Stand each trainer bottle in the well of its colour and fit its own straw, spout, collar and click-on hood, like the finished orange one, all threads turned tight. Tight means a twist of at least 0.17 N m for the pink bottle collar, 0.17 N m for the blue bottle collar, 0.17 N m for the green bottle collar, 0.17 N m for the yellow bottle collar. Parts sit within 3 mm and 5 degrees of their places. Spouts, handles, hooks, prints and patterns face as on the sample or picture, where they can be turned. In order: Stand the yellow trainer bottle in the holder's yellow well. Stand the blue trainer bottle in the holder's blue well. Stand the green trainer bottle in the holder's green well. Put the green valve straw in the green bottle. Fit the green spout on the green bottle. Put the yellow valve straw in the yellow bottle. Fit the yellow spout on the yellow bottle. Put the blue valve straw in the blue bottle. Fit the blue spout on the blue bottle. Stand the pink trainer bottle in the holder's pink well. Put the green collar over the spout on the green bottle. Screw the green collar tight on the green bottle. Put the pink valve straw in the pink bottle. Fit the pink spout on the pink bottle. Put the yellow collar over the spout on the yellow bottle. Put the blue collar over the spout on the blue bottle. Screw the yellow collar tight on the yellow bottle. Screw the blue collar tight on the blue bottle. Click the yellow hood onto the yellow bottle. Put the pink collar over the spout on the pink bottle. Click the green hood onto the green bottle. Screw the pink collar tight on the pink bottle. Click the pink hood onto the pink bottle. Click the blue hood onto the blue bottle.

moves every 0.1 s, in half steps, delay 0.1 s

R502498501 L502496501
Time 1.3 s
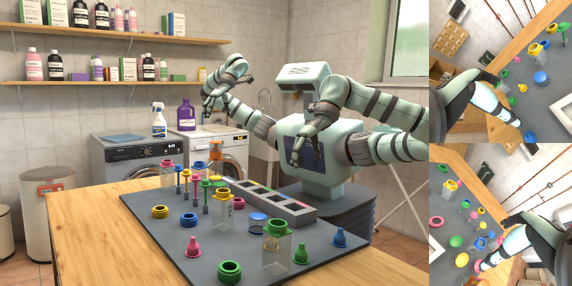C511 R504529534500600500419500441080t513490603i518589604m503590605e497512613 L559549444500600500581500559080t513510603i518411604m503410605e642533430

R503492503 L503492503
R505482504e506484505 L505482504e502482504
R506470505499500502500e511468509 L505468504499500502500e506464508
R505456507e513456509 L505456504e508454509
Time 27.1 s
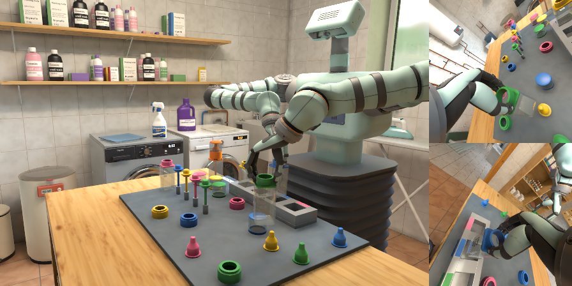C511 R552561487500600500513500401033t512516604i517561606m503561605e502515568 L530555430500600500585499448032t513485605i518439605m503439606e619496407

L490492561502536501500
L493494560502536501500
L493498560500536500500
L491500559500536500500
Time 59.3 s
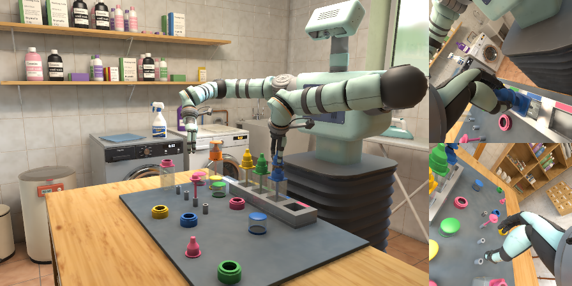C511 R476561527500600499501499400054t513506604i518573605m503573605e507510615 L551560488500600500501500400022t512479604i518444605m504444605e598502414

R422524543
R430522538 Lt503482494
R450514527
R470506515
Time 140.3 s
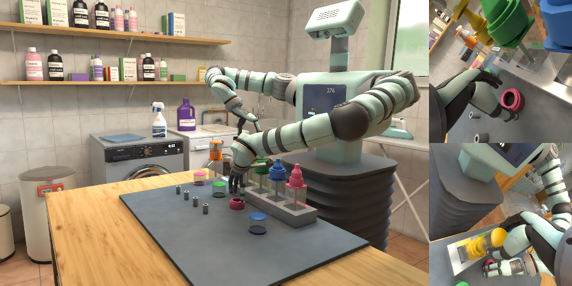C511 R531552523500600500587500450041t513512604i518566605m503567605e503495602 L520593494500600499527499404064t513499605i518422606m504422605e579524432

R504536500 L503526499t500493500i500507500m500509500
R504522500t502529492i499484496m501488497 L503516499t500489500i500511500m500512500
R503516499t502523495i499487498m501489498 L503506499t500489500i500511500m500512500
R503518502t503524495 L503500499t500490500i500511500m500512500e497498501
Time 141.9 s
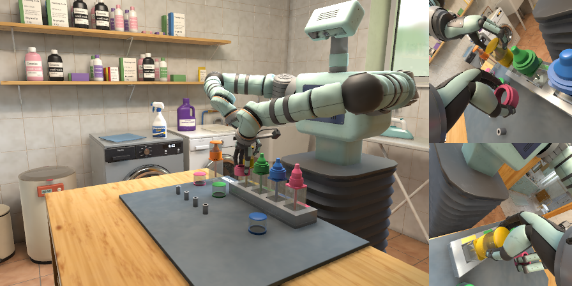C511 R531561522500600500587500450045t512509604i519566605m503568604e503500602 L526563490500600499527499404044t513490605i518433605m503433605e586500422

Rt500498500i500502500m500502500 L569432464e562456460
R503492502t500495500i500505500m500505500 L579448456e576468456
R503482499t500493499i500508500m500508500 L585468452e585478457
R498468499t500496500i499507501m500506501e501492498 L589486450e592488461
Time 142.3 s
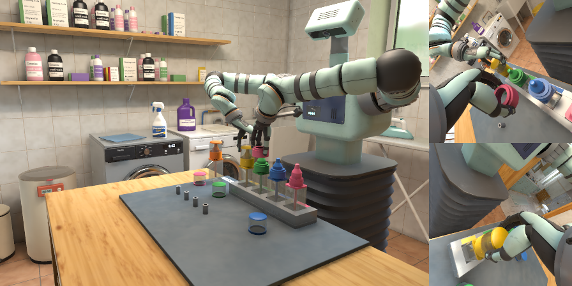C511 R531560523500600500587500450052t512505604i519570605m503572605e503499602 L541550482499600499527499404044t513490605i518433605m503433605e603492413

R480446498m500502500e503470502 L586500451e591498467
R457434498t500499500i499503500m500501500 L578512457e584502475
R430452497t500499500m500502500 L556510470
R417492496i500502500 L535512483
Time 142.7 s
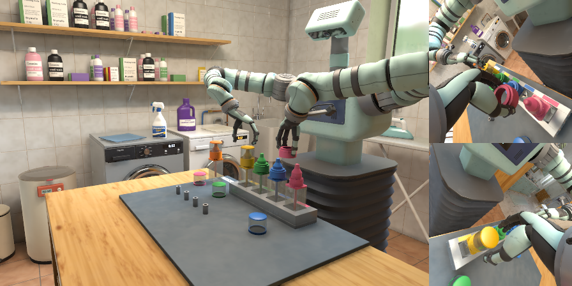C511 R524548522500600500587500450061t512502604i518576605m503576605e504493603 L559550472499600499527500404044t513490605i518433605m503433605e621491407

R423536497 L514504492
R437574498 L504500498500500500500t501476495i499516497m501510498
R459594499e491548479 L502498501500500500500t501478496i499515498
R477602500 L503498502
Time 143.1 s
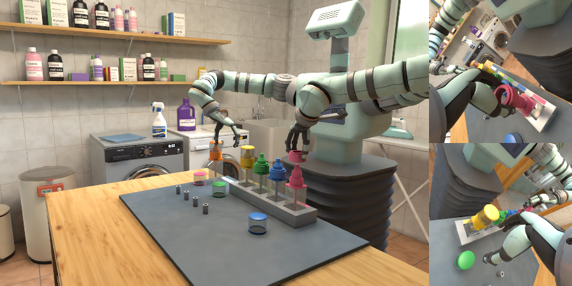C511 R508559521501600500587499450064t512501604i518578606m503578605e502502599 L561552470500600500527500404044t513490605i518433605m503433605e624491407

R488598500
R496590502 Lt501474495i499517497
R499568502 Lt502471493i499519496m500511497
R502544501 Lt502468492i499521495m500512497
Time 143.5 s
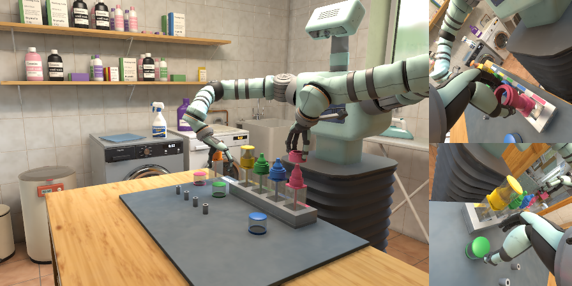C511 R506580521500600500587500450064t512501604i518578606m503578605e502513596 L562552470500600500527500404044t513490605i518433606m503433605e624491407

R502522501
hold
Lm501512497
hold
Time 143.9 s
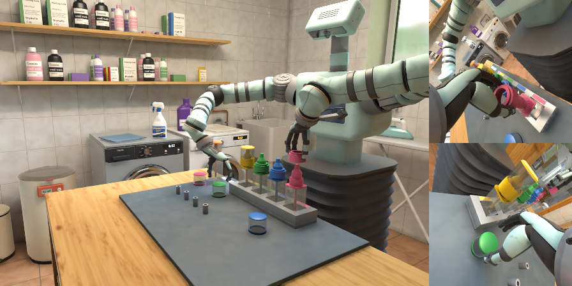C511 R506584521500600500587500450064t512501604i518578606m503578605e502515595 L562552470500600500527500404043t513490605i518434605m503434605e624491407

Lt502472493i499518496m501511497
Lt501477496i499514498m501509498
hold
R501496503
hold
Lt501475495i499515497
R502498501 Lt502472494i499517497m501511498
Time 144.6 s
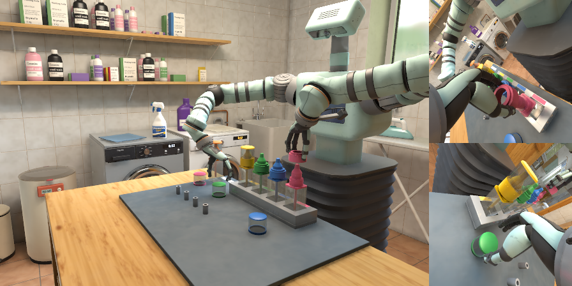C511 R505584521500600500587500450064t512501604i518578606m503578605e502515596 L562552470500600500527500404044t513490605i518433605m503434605e624491407

Lt502469493i499519496m501512497
R502504501 L502498501500490500500t502471493m501511497
R501516503 L501498503500468500500t502473494i499517496
R502526504 L501498503500446500500t501474495i499516497m501510498
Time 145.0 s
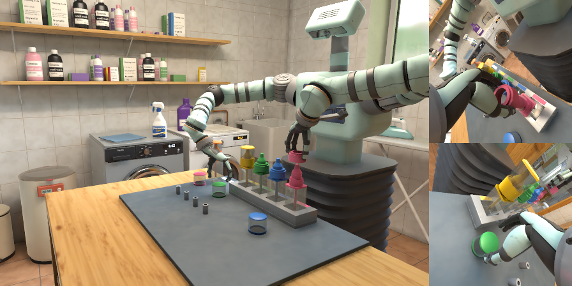C511 R505586521500600500587500450064t512501604i518578606m503578605e502516595 L561552470500600499538499407044t513490605i518434605m503434605e625490407

R503532502e498514487 L502498501499426502500t501475495
R504530500t500507500i500495500m501494500e498514487 L501496503499426502500t501476495i499515497m501509498
R502522501t500512500i500490500m501489500 L501494505502442501500
R499512502500500500500t500513500i500489500m500488500 L500502504502464501500i499514498
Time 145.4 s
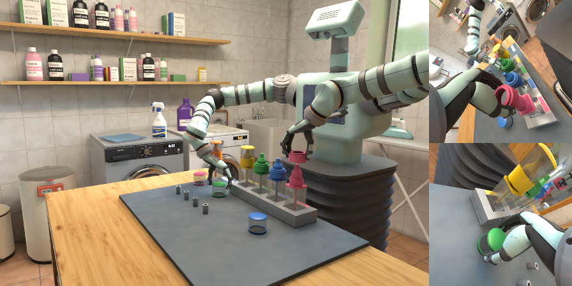C511 R505593521500600500587500450054t512506604i518573606m504573605e502519594 L561552471500600499578500437044t513491605i518434605m503434605e630486408

Rt500512500i500489500m500488500 L501520503502484501500t501477496
Rt500499500i500492500m500501500 L502538504
R503498499t501507499i500498499m500499499 L503552502
R503492499t501516498i499494499m500497499 L502552501
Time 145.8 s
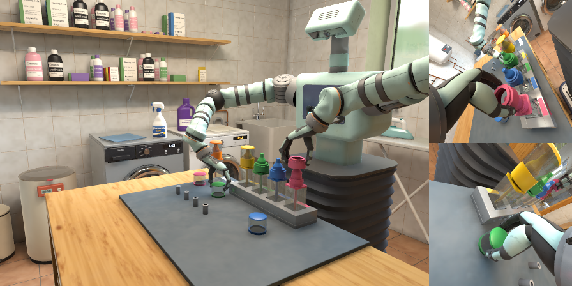C511 R505594521500600500587500450046t512509604i518566606m503568605e502520594 L561560471500600500582500443044t513490604i518433605m503434605e627491406

R502478501t502524496i499491498m500493499 L502540501
R502458501t501521497i499489499 L502528501
R503438502t501521496i500486498m500491498 L503518502
R503418502m500490498 L503510502498514499500
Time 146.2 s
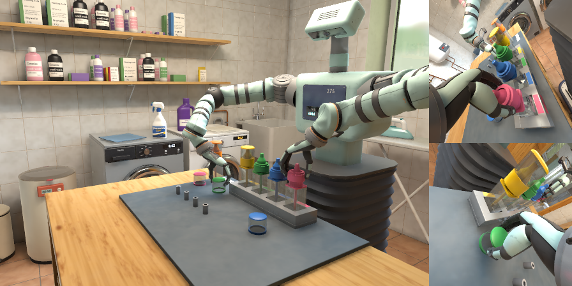C511 R505585521500600500587500450042t513513604i518568605m503568605e501515595 L561567471500600500582500443044t512490604i518433605m503434605e626497406

R504404500 L504508500498538499500
R506404497 L501500498500556500500
R512414495e501448503 L501500498500570500500e480504502
R515418495 L501500498500578500500
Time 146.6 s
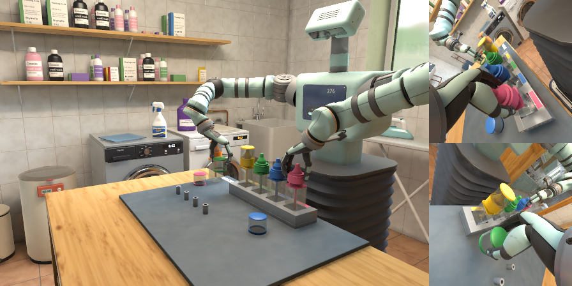C511 R507565521500600500587500450042t513513604i518567605m503568605e502503598 L561568471500600499554499416044t513490604i518433606m503434605e623495407

R524414491 L503500499500590500500
R537410484 L503500499500600500500
R551416476 L501498498501604498500
R565430471 L501500498501606498500
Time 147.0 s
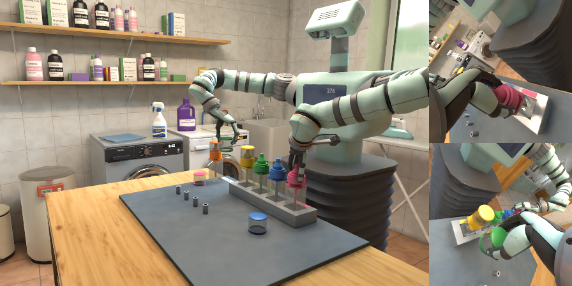C511 R514546517499600500587501450042t513513604i518567605m503568605e502494597 L562568470500600500484500401044t513490604i518433606m503434605e612502408

R580458465e500470472 L500500500500606500500
R589484462 L500498500500606500500
R587508462 L501498498498606499500e417494547
R576526468 L500500500497602501500
